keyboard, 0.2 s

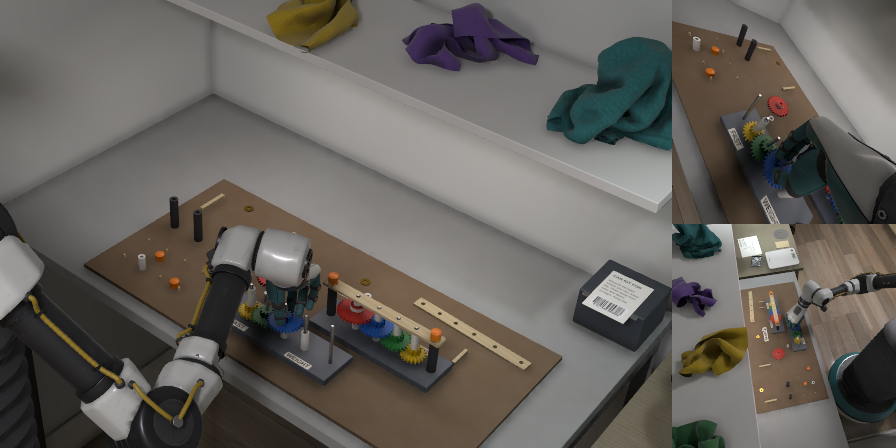R -26 1189 1357, 0 100 0, 11 0 99, 13, tips 15 31 124, 21 57 125, 3 61 126, -13 53 122, -28 56 109. Base. Camera 1263, 3 60 80, 100 -5 0

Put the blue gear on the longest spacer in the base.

> f3 e1 x13
